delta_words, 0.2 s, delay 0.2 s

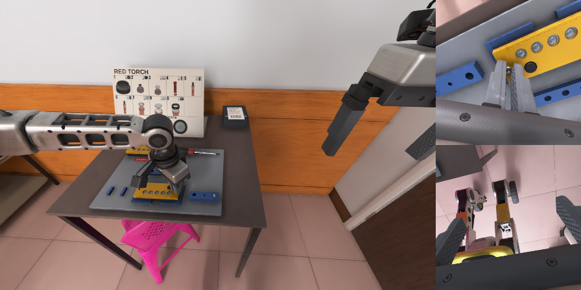R 221 146 163, 0 100 0, 100 0 -6, 110. L -128 406 270, 0 100 0, -76 0 65, 8. Base. Camera 460, 0 66 75, 100 0 0

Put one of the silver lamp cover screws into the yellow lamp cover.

R right 0 L right 0 cw 13 open 15 B500500500
